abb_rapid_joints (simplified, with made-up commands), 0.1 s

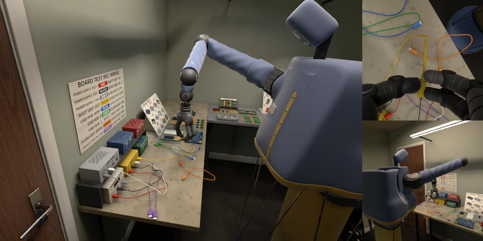R joints 117 44 -123 135 -67 4 39, 551 -218 213, 1 1 -100, -73 69 0, 3, tips 0 -14 159, 15 10 160, -15 13 160. Torso joints 796. Base. Camera 532 770 739, 4 -92 -38, -100 -6 5
MoveAbsJ [116.8,43.9,-123.0,134.5,-66.9,3.6,39.2], v10, fine, tool0;
g_MoveTo 3.4;
Set_thumb [0.0,-14.3,158.8];
Set_index [15.2,10.5,159.9];
Set_middle [-15.2,12.7,160.3];
Set_torso [796.4];
Set_base [0.0,0.0,0.0];

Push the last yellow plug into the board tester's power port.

MoveAbsJ [118.7,47.2,-124.5,130.6,-68.2,6.4,41.6], v300, fine, tool0;
g_MoveTo 0.0;
Set_thumb [0.0,-1.3,150.8];
Set_index [15.2,0.5,153.9];
Set_middle [-15.2,0.7,154.3];
Set_base [-0.1,0.0,0.0];
